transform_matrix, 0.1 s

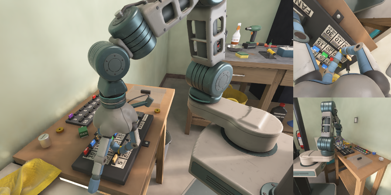R 300 328 38, 1 1 -100, -48 88 0, 160, tips 0 -126 136, 9 0 152, 0 126 136, -9 0 152. Base. Camera 20 482 387, 63 -60 -50, -69 -72 -2
matrix: -0.876 -0.482 0.014 0.300 -0.482 0.876 0.012 0.328 -0.018 0.004 -1.000 0.038; gripper: 0.160; thumb: 0.000 -0.126 0.136; index: 0.009 0.000 0.152; middle: 0.000 0.126 0.136; ring: -0.009 0.000 0.152
base: 0.000 0.000 0.000

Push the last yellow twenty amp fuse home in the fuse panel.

matrix: -0.876 -0.482 0.012 0.301 -0.481 0.876 0.006 0.328 -0.013 0.000 -1.000 0.038; index: -0.007 0.000 0.142; ring: 0.008 0.000 0.143
